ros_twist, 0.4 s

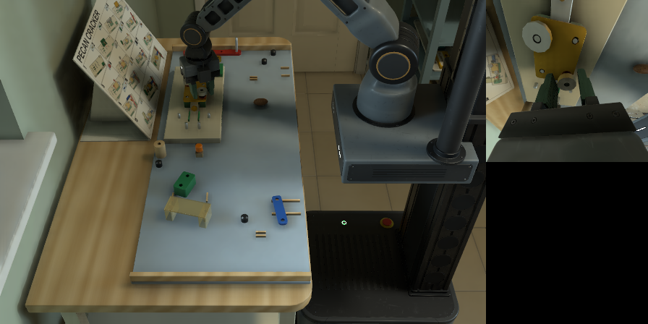R 538 -97 82, 0 1 -100, -93 -38 0, 35. Base. Camera 375 1151 1025, 3 -71 -70, -100 -2 -2

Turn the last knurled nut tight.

twist: {linear: {x: 0.000, y: 0.000, z: 0.000}, angular: {x: 0.00, y: 0.00, z: 1.96}}
gripper: {position: 0.035}
cmd_vel: {linear: {x: 0.000, y: 0.000}, angular: {z: 0.000}}
